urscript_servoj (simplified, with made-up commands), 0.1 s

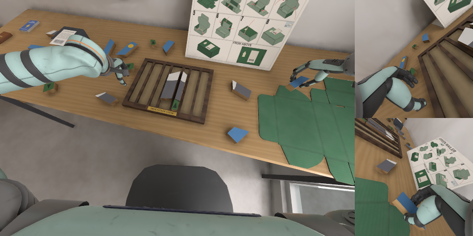R joints 28 93 -16 94 127 -62 -12, 522 -442 876, 0 0 -100, 82 57 0, 21, tips 13 23 104, 19 57 105, 6 57 105. L joints 74 78 -59 126 79 -91 105, 525 234 867, 0 0 -100, -99 -12 0, 37, tips 13 -15 104, 20 -64 105, 5 -64 105. Torso joints 152. Base. Camera 192 0 1239, 41 3 -91, 5 -100 -1
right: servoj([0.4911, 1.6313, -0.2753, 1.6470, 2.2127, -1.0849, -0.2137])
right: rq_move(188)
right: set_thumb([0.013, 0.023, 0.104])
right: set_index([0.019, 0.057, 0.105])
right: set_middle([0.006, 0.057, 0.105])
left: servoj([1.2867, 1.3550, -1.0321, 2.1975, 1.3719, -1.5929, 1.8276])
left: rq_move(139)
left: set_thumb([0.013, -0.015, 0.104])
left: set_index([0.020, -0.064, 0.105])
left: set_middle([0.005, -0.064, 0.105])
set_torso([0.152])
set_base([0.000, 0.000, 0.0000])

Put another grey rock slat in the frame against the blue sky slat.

right: servoj([0.4946, 1.6300, -0.2775, 1.6470, 2.2104, -1.0866, -0.2110])
right: rq_move(235)
right: set_thumb([0.014, 0.037, 0.100])
right: set_index([0.019, 0.049, 0.103])
right: set_middle([0.005, 0.050, 0.103])
left: servoj([1.2874, 1.3528, -1.0333, 2.1945, 1.3730, -1.5948, 1.8259])
left: rq_move(138)
left: set_thumb([0.013, -0.014, 0.104])
set_base([-0.001, 0.054, -0.0179])
